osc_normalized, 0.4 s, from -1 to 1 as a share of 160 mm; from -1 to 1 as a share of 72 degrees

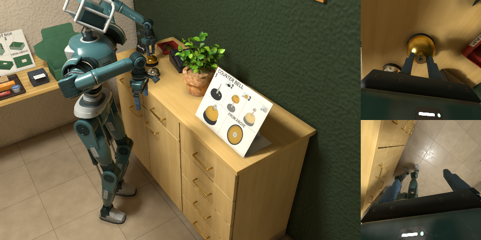R 399 -318 281, 0 0 -100, 0 -100 0, 110. L 193 522 80, 1 0 -100, 54 84 0, 34. Base. Camera 877 -1624 1223, -18 77 -61, 98 20 -3

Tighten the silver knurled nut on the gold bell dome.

[0.000, 0.000, 0.000, 0.000, 0.000, 0.000, -1.00, 0.002, 0.000, -0.001, 0.001, 0.000, 0.005, 1.00, 0.000, 0.000, 0.000]
